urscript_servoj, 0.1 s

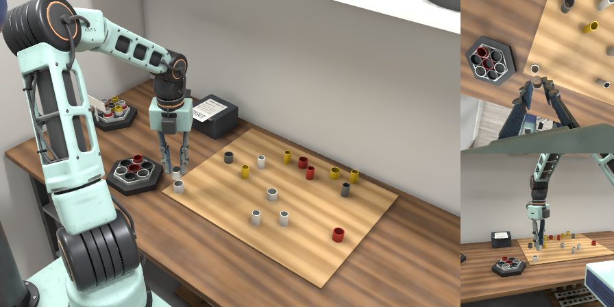R joints -71 33 -51 110 32 53 -32, 420 229 114, 0 -1 -100, 60 -80 1, 26. Torso joints 298. Base. Camera -261 -518 907, 61 51 -60, 65 -76 1
servoj([-1.2375, 0.5764, -0.8934, 1.9143, 0.5513, 0.9227, -0.5668])
rq_move(207)
set_torso([0.298])
set_base([0.000, 0.000, 0.0000])

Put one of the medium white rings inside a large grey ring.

servoj([-1.3048, 0.6297, -0.9152, 1.8534, 0.6043, 0.9636, -0.3732])
rq_move(216)
set_base([0.000, 0.000, -0.0001])
